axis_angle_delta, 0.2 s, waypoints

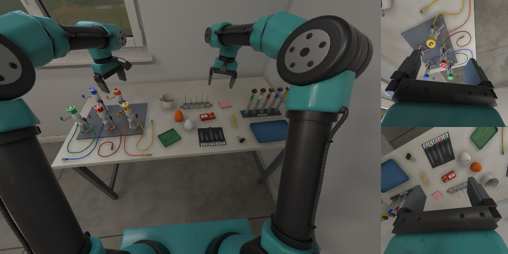R 653 -190 348, -13 13 -98, 18 98 11, 90. L 656 290 367, 0 0 -100, -87 49 0, 94. Camera 48 -6 739, 66 -5 -75, -7 -100 0

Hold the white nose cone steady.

right position: 0.6 1.0 -2.3; rotation: 0.47 0.55 -0.69 9.4
left position: 0.0 -0.6 -0.7; rotation: 0.04 0.04 1.00 13.0; gripper: 9.1
